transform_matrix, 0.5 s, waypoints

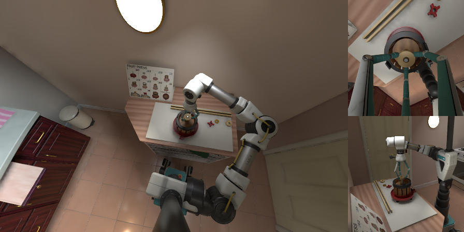R 474 23 211, 1 -1 -100, -87 -50 0, 46, tips 0 -28 199, 26 15 199, -26 15 199. Base. Camera 102 13 947, 43 13 -90, 28 -96 0
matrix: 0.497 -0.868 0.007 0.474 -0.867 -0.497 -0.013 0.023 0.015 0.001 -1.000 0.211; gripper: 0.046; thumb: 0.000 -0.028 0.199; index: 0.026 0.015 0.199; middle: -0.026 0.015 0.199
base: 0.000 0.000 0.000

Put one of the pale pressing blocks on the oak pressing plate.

matrix: 0.498 -0.867 0.013 0.475 -0.867 -0.498 -0.010 0.023 0.015 -0.006 -1.000 0.172; gripper: 0.031; thumb: 0.000 -0.017 0.197; index: 0.012 0.004 0.195; middle: -0.012 0.004 0.195
